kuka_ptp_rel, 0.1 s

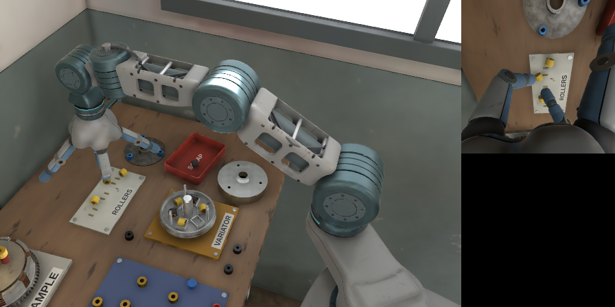R joints 40 -51 55 47 0 79 -134, 699 -4 56, 0 0 -100, -83 56 0, 21, tips 0 -20 158, 124 0 138, 0 20 157, -124 0 138. Torso joints 486. Camera 130 449 764, 34 -64 -69, -86 -52 5

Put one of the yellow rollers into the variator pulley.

PTP_REL {A1 0.32, A2 -0.46, A3 0.43, A4 0.47, A5 0.02, A6 -0.89, A7 0.11}
GRIP(21.5)
